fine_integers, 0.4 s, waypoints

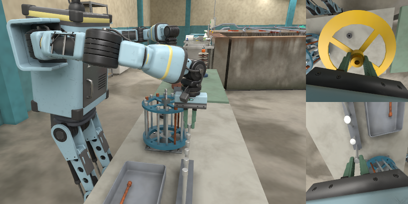R 542 -221 220, 0 0 -100, -100 -2 0, 15. L 394 361 325, -1 0 -100, 33 95 0, 37. Base. Camera 560 -950 571, -20 92 -34, 98 20 -1
54153,-22070,22008,-22420,22006,-23,1501,39375,36070,32492,-5166,-30839,-12,3679,0,0,0

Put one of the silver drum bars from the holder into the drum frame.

52003,-20515,37608,-22401,21998,-34,22,39319,36070,32671,-5164,-30846,-17,2780,-3,-13,0
